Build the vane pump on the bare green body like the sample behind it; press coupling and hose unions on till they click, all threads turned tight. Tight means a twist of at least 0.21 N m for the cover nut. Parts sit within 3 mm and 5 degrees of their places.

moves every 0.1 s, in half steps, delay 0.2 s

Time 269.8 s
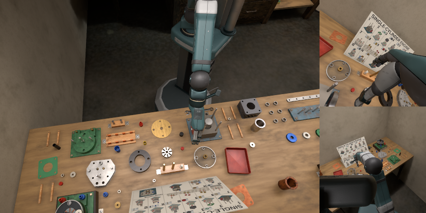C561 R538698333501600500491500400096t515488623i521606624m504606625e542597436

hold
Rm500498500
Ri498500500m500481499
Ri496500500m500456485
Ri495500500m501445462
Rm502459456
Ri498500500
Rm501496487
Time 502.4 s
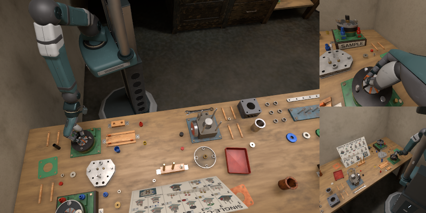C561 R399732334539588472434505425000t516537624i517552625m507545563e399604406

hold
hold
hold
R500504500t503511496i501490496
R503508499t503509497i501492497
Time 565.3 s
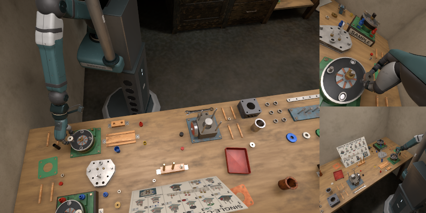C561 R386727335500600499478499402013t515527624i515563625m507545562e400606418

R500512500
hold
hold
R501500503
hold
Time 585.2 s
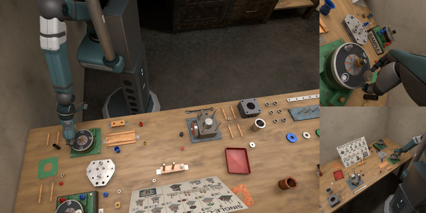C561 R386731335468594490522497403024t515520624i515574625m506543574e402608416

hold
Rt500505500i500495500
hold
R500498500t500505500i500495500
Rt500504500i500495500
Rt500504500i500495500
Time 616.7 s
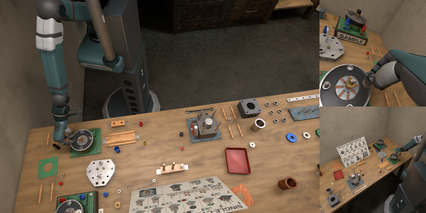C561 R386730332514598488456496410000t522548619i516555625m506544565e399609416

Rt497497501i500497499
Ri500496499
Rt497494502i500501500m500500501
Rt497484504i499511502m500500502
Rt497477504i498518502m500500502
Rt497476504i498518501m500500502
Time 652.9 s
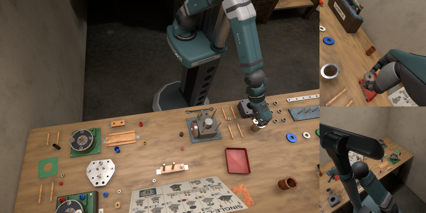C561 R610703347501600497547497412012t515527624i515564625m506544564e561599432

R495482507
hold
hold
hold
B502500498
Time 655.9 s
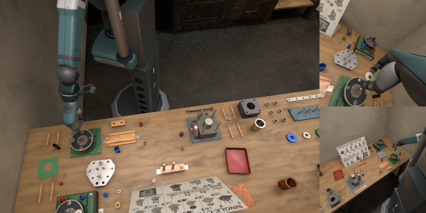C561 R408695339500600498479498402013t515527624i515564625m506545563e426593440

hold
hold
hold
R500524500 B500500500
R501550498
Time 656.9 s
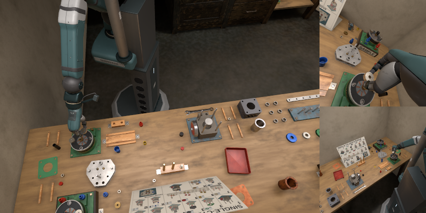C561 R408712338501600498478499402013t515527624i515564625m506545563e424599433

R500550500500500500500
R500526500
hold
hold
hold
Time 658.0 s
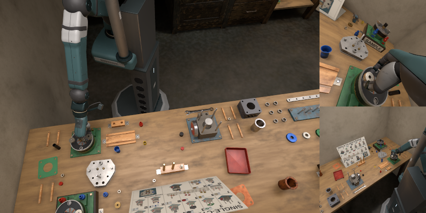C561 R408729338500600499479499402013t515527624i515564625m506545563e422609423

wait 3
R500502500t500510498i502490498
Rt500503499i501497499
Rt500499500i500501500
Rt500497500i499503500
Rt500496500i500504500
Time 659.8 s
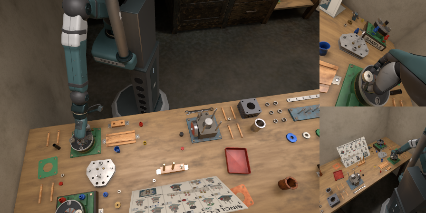C561 R405731337499600498478498402021t515522624i515571625m506544570e421611422

R528498495500496500500t501502500m500500502
R527500494500496500500t503504500
R524500486500496500500t506506500
R521500487498496499500t507508500m500500501
R523498517498496499500t506511499
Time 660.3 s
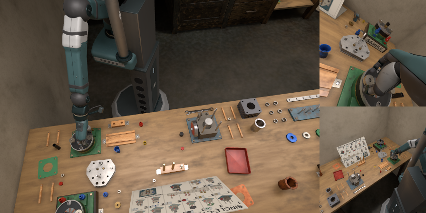C561 R408731335500600499480499402026t511517625i515571625m506544573e422612421

R523498547t504512499
R503498543500500500500t500505499
R482500521500504500500t498499500
R473502506500506500500t498496500
R472502509t498497500
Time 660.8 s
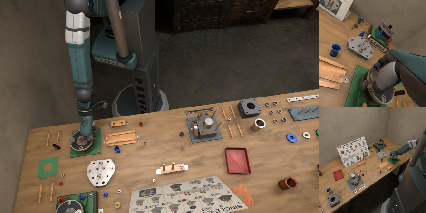C561 R412731341499600498482498402017t517527624i516573626m506544574e424609423

R472500518502506501500t499498500i499494499
R476502515503506499500
R474502484i501489498
R477500453500502500500i501490499
R495500456500498500500i501497500
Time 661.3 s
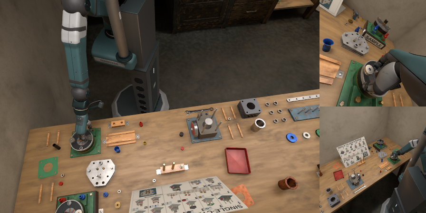C561 R406731342500600498477498403021t515523624i514574626m506544574e421608424

R517500481500496500500i500502501
R526498496498496499500
R527500494498496499500t504502500
R524500486500496500500t506504500i500501500
R524500486500496500500t507507500
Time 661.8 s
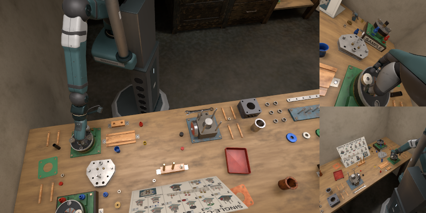C561 R407731336500600498479498402023t510519624i515570626m506544574e421612421

R526500516498496499500t507511500
R523498547t504512499
R502498545500500500500t501505499
R482498521500504500500t498499500
R473502506500506500500t497497500
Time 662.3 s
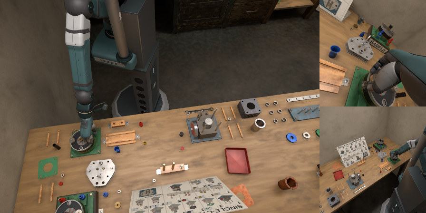C561 R412731341500600498482498402017t518526624i516571626m506544574e424609423

R470502509
R472500518502506501500i499495499
R478500521i499492499
R486502516i500489498
R494502508500502500500i500489498
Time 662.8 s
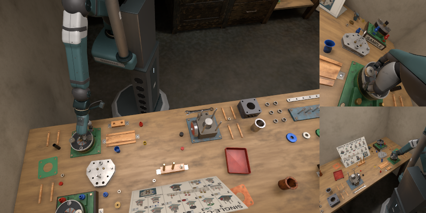C561 R407731342499600498478498402022t515523624i515578626m506544574e421608424

R498500504i501490498
Ri501491499
hold
hold
hold
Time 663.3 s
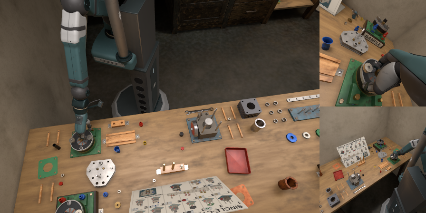C561 R405731344499600498477498403019t515523624i514570625m506544574e420608424

Ri501494499
R501500494i501495500
R491500465
R487500446i501497500
R503500458500498500500i501501500
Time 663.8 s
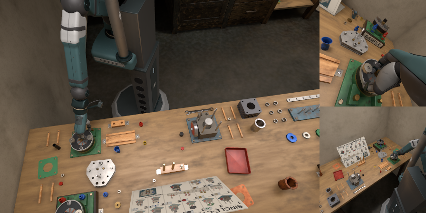C561 R404731341499600498477498403017t515523624i515566625m506544574e420609423

R521498483500496500500i500505500
R528498495500496500500
R527500492500496500500t505502500i499504500
R524500485500496500500
R522498490500496500500t507507500
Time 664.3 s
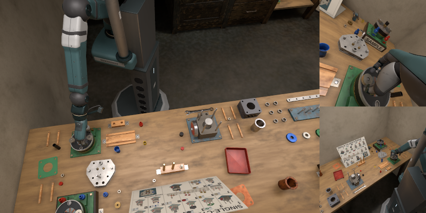C561 R408731335500600499480498402025t510517624i516570625m506544574e422612421

R523498521t506511499
R520498548498498499500t504511499
R501500542498502499500t500503500
R481500518500504500500t498499500
R472502505502504501500t497497500
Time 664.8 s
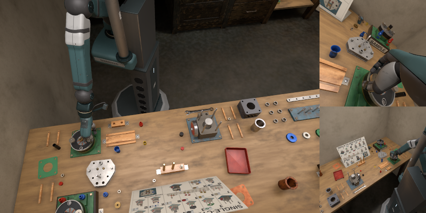C561 R413731340500600498482498402017t518526624i515571625m506544574e424609422

R472502509502506501500i499496500
R472500518500506500500i499494500
R474500515500506500500i500491499
R474500480i501489499
R480500452i501490499
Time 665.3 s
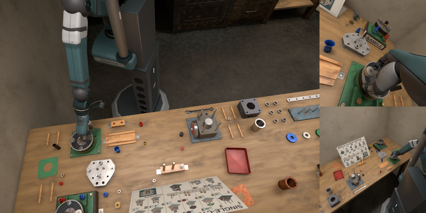C561 R407731342499600498478497403023t515523624i514577626m506544574e421608424

R498500460500498500500i500497500
R518500484500496500500i500502500
R527498494500496500500
R527500492500496500500t504502500i500503500
R524500485500496500500t506504500
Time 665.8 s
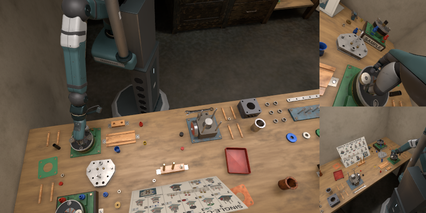C561 R406731336500600498479498402021t511520624i515569625m506544574e421612421

R523500488500496500500t507508500
R524500519498496499500t506511500
R520500548t503511499
R500498544500502500500t500503499
R480498520500504500500t498499500
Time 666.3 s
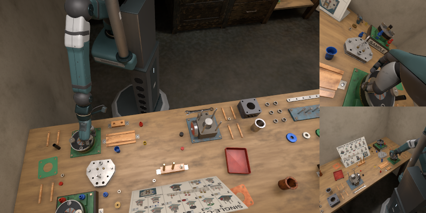C561 R413731339500600498482498402018t518525624i515571625m506544574e424610422

R473502506500506500500t498497500
R472500509i499496499
R472500518502506501500t499498500i499494499
R475500513t499499500i499491499
R474502480500504500500i500488499
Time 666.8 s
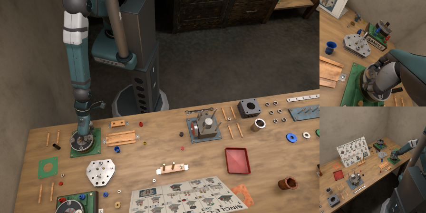C561 R408731341499600497479497402023t516523624i515578626m506544574e422609423

R477500453i501489499
R498500460500498500500i501497500
R519500482500496500500i500502500
R527498494500496500500i500504500
R527500494500496500500t505502500i500503500
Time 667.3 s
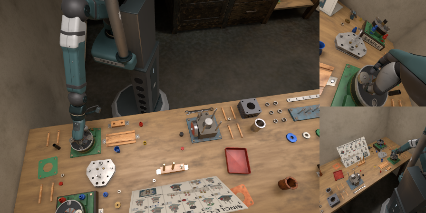C561 R404731335499600498478498402019t512521624i515567625m506544574e420612421

R526500485500496500500t506505500
R525500489500496500500t507508500
R524498519t506511499
R519498550t504511499
R500498544t500503500
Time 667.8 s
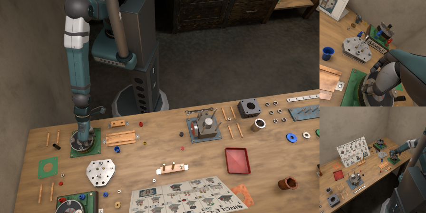C561 R411731334500600498482498402023t516519625i515570625m506544574e423612420

R481500518500504500500t498498500
R472502505500506500500t497497500
R470502509500506500500
R472500518i499494500
R478500521502504501500i499491499
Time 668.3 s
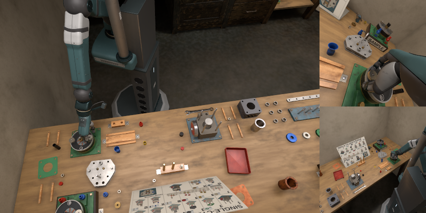C561 R409731341500600497479497402022t516524624i516577626m506544574e422609423

R486502516i500489499
Ri501489499
Ri501490499
Ri501491499
hold
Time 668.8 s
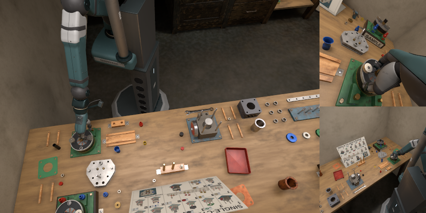C561 R405731344499600498477498403020t515523624i514572626m506544574e421608424

hold
Ri502494499
hold
R500500489
R489500460500502500500i501495499
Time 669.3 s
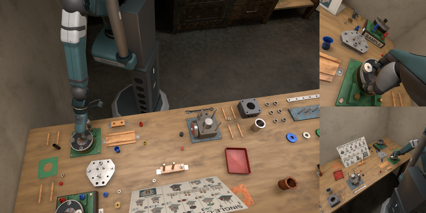C561 R405731344499600498477498403018t515523624i515569625m506544574e420608424

R489500445i501498499
R508500462500498500500i500502500
R524498486500494500500i499505501
R528498495i499505501
R526500490498496499500t505503500
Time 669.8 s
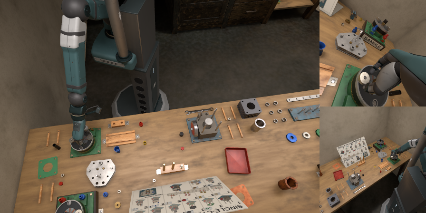C561 R405731336500600499478499402020t511521624i516567625m506544574e421612421

R523500484498496499500
R522498494500496500500t507508500
R525498528500496500500t506511499
R518500549t504510499
R496500538500502500500t500503500
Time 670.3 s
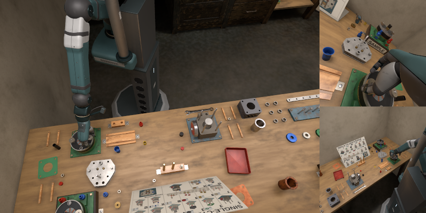C561 R411731335500600498482498402022t516520625i515570625m506544574e423612420

R478500514500506500500t498498500
R472500505500506500500t497497501
R471500511500506500500t498498500
R474500519i499494499
R474502508502504501500i499491499
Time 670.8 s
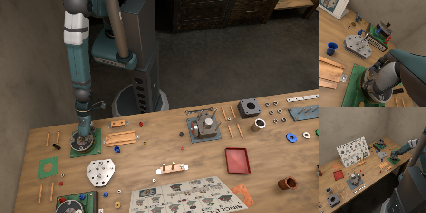C561 R409731341500600498480497402022t516523625i516577626m506544574e423609423

R473502473i500489499
R480500452500502500500i501490499
R503500464500498500500i501498500
R524498486500496500500i500502500
R528498495498496499500
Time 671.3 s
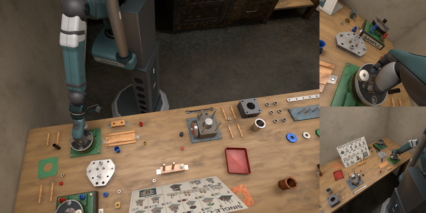C561 R404731336499600498478498403019t514522624i515567625m506544574e420612421

R526500492498496499500i500503500
R524500485500496500500t506505500
R523498493500496500500t507508500i500501500
R525498528t506511499
R517498551t503510499
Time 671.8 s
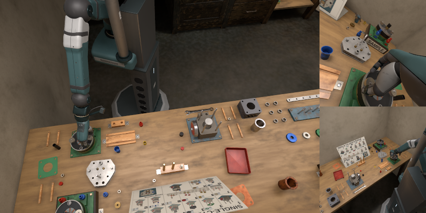C561 R411731334500600498482498402025t515517625i515571625m506544574e423612420

R495500537500502500500t500503499
R476500514500504500500t498498500
R472502505500506500500
R473500512i499496500
R474500519502504501500t499499500i499493499
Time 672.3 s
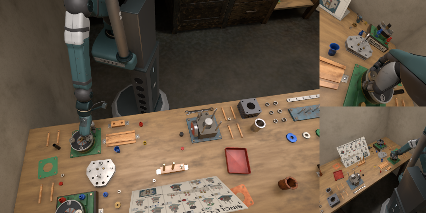C561 R410731340499600498480498402020t517525624i516575626m506544574e423609423

R474502508502504501500i500490499
R475502473501504498500i500488499
R482500451i501491499
R503500464500498500500i500499500
R522498486500494500500i500503500
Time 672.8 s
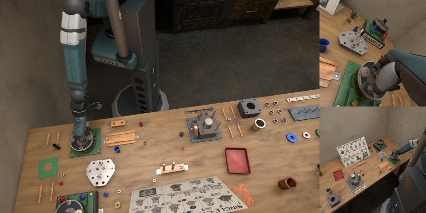C561 R404731337500600498476498403017t516523624i515567625m506544574e420611422

R528498495
R526500492498496499500
R524500485500496500500t506505500i500501500
R525500493500496500500t507509500
R525498527497496501500t506511499
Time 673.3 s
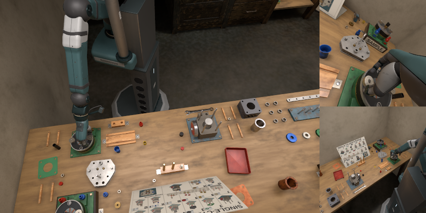C561 R409731335500600498480498402026t511516624i515570625m506544574e422612421

R515498550t503510499
R494498539500502500500t499502500
R478500514501506498500t498498500
R473502506503506499500
R471502511502506501500
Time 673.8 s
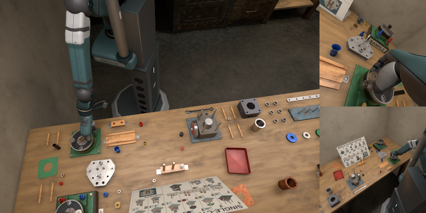C561 R412731341499600498481497402018t517526624i516574626m506544574e424609423

R472500518500506500500t499499500i499493499
R480500520i500491499
R489500515i500489499
Ri501489499
Ri502490499
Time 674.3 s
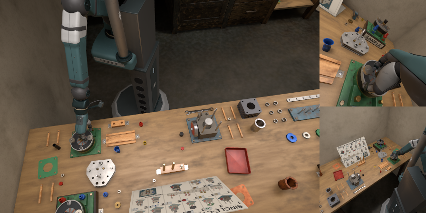C561 R406731343500600498477498403022t515523624i514576626m506544574e421608424

Ri502491499
hold
hold
R504500500
R504500502
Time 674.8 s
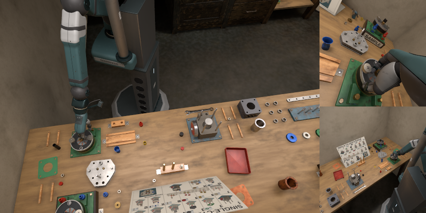C561 R405731344499600498477498403019t515523624i515570625m506544574e420608424

R500500489
R489500460500500500500
R489500445
R506500461500498500500i501502500
R524500486500496500500i500505500
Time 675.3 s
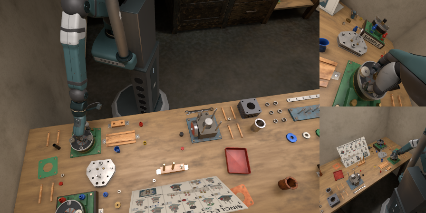C561 R404731338499600498477498403016t515523624i516565625m506544574e420610423

R528498495500494500500i499506500
R526500492i499504501
R524500485498496499500t506505500
R523500488498496499500t508508500
R522498505t508512500
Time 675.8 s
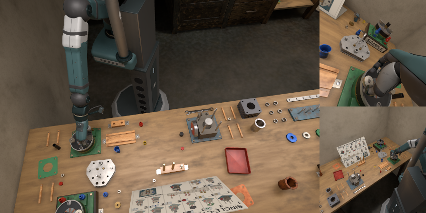C561 R409731335500600499480499402027t510516624i515571625m506544574e422612421

R513500521500498500500t505512499
R491500526500502500500t501505500
R477500518500504500500t498499500
R482500505t497496500
R493500501
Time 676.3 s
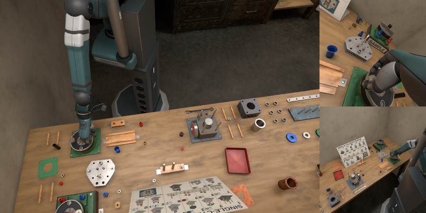C561 R410731338500600498481498402016t518526624i515571626m506544574e423610422

hold
Rt499499500
hold
hold
R502500510
R503500519
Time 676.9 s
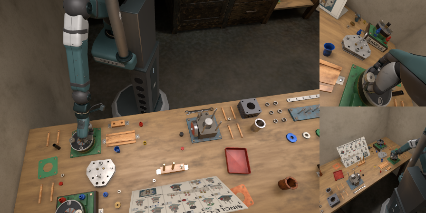C561 R409731338499600498480498402020t515523624i515571626m506544574e422610422

R503500523500502500500
R502502525i500497499
R500504529i500493499
R497504531i501489499
R494504533500502500500i501483498
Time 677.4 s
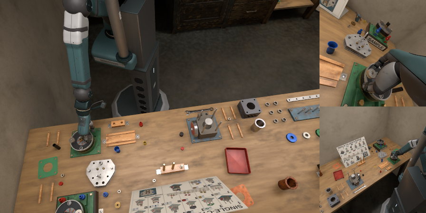C561 R409731343499600498480497402026t515523624i515583626m506544574e422608424

R494504534i501477498
R491504531503504499500i501471497
R488504527i503466496
R494502519503502499500i505465495
hold
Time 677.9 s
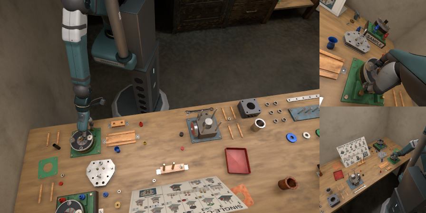C561 R406732348500600498477498403020t515523624i514571625m506544574e421606426

Ri500506502
Ri498514504
Rt500498500i498516504
R501486498
R501470492
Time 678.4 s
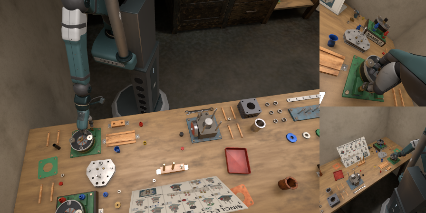C561 R406732349500600498477498403019t515522624i515568625m506544574e421606426

R505470478500498500500i500502500
R510486463500496500500t500502500i500499500
R509500454500496500500t500502500
R509508456500496500500
R508516473
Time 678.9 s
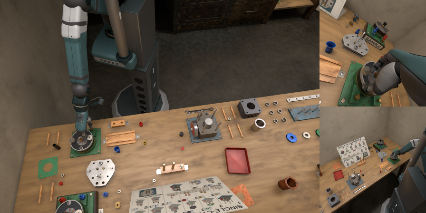C561 R408727342500600498479498402021t515522624i515572625m506544574e422606426

R505522489
R501518498
hold
hold
hold
